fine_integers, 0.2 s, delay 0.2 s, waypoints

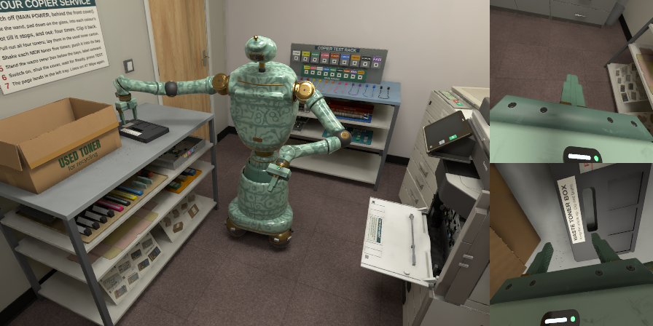R 394 -690 965, -1 0 -100, -98 19 1, 74. L 532 185 784, 78 -20 -60, -24 -97 0, 0. Base. Camera 1696 472 1629, -81 -29 -50, -34 94 0
39408,-69046,96511,19928,-24165,-89,7408,53157,18488,78387,26904,-3314,13541,0,0,0,0

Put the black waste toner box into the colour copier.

38766,-69802,95087,19926,-24162,-76,7408,53170,18541,78436,26897,-3307,13544,99,16,-19,2
